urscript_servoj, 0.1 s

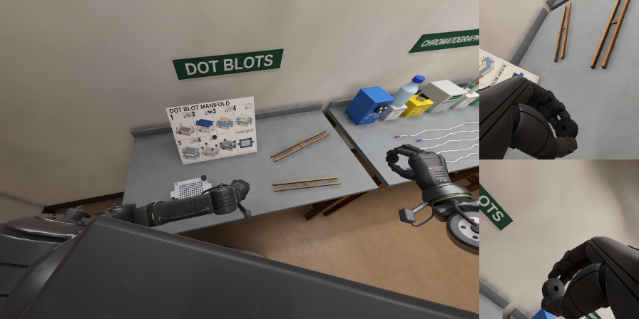R joints 58 103 -89 135 -56 -31 128, 450 -340 387, 74 8 -67, 64 23 73, 17, tips 12 22 105, 20 53 105, 5 52 106, -9 36 47, -18 35 43. L joints 12 34 -62 124 -3 -75 54, 354 56 126, 0 0 -100, -96 27 0, 17, tips 13 -22 104, 20 -53 105, 5 -50 105, -9 -36 47, -18 -35 43. Torso joints 870. Base. Camera 121 14 748, 54 12 -83, 22 -98 0
servoj([1.0201, 1.8019, -1.5608, 2.3510, -0.9787, -0.5330, 2.2407]) # right
rq_move(200) # right
set_thumb([0.012, 0.022, 0.105]) # right
set_index([0.020, 0.053, 0.105]) # right
set_middle([0.005, 0.052, 0.106]) # right
set_ring([-0.009, 0.036, 0.047]) # right
set_little([-0.018, 0.035, 0.043]) # right
servoj([0.2121, 0.5939, -1.0767, 2.1589, -0.0502, -1.3066, 0.9506]) # left
rq_move(201) # left
set_thumb([0.013, -0.022, 0.104]) # left
set_index([0.020, -0.053, 0.105]) # left
set_middle([0.005, -0.050, 0.105]) # left
set_ring([-0.009, -0.036, 0.047]) # left
set_little([-0.018, -0.035, 0.043]) # left
set_torso([0.870])
set_base([0.000, 0.000, 0.0000])

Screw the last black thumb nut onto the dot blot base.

servoj([1.0202, 1.8022, -1.5602, 2.3516, -0.9775, -0.5329, 2.2396]) # right
rq_move(248) # right
set_thumb([0.014, 0.035, 0.102]) # right
set_index([0.019, 0.045, 0.103]) # right
set_middle([0.005, 0.046, 0.103]) # right
set_little([-0.018, 0.034, 0.044]) # right
rq_move(250) # left
set_thumb([0.013, -0.030, 0.102]) # left
set_index([0.019, -0.046, 0.103]) # left
set_middle([0.005, -0.048, 0.104]) # left
set_base([0.000, 0.000, -0.0006])
